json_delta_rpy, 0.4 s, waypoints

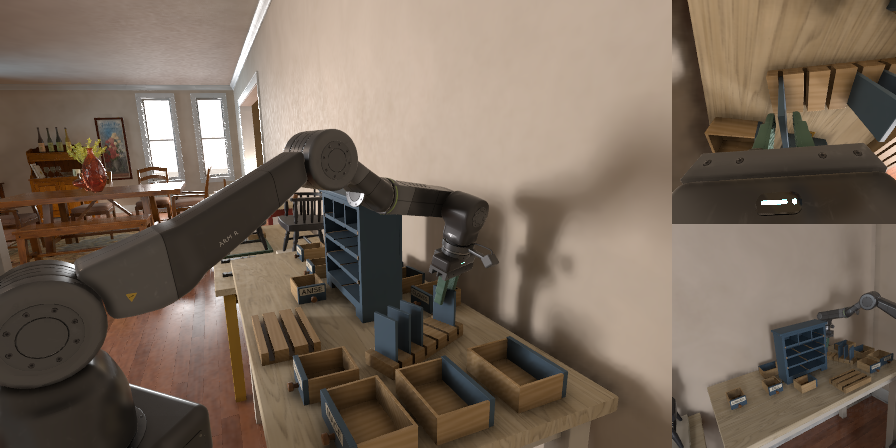R 449 634 876, -21 11 -97, -47 -88 0, 24. Base. Camera 533 -231 1252, -38 90 -21, 93 38 -4

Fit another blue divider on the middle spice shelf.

{"arm": {"position": {"x": 0.1, "y": 0.3, "z": 3.0}, "grip": 0.00}, "base": {"forward": 0.0, "left": 0.1, "turn_left": 0.0}}
